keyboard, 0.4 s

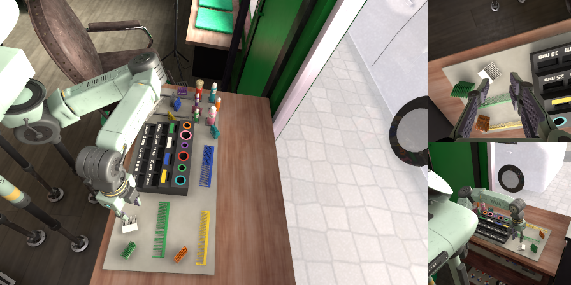R -141 709 235, 10 99 -4, 30 0 95, 39. Base. Camera 798, 13 81 57, 99 -16 0

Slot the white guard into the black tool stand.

> a4 f7 s5 k4 e32 l5 z19
